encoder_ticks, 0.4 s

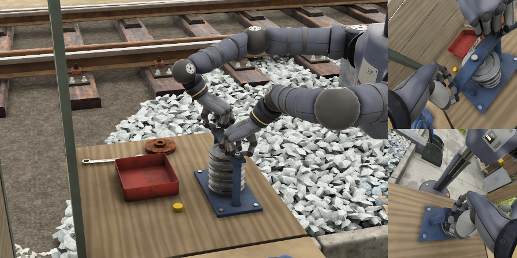R joints 90 17 -97 59 124 -105 -124, 530 -103 168, 0 0 -100, -98 21 0, 5, tips 18 32 107, 18 60 108, 6 45 63, -10 43 56, -22 42 51. L joints 103 38 -112 122 53 -65 85, 498 85 168, 0 0 -100, -98 20 0, 5, tips 19 -32 107, 19 -60 108, 6 -45 63, -10 -43 56, -22 -42 51. Torso joints 720. Base. Camera 715 1505 929, -6 -90 -42, -100 7 -1
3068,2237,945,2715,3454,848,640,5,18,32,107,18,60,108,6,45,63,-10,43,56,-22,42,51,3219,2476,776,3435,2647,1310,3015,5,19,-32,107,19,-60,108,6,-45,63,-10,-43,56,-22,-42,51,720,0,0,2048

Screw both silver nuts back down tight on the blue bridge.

3059,2370,968,2850,3506,1076,988,0,19,43,102,21,48,101,7,44,63,-10,42,56,-22,42,50,3275,2536,700,3363,2905,1634,2421,0,19,-42,102,21,-48,100,6,-45,63,-10,-43,56,-21,-42,51,718,0,0,2048
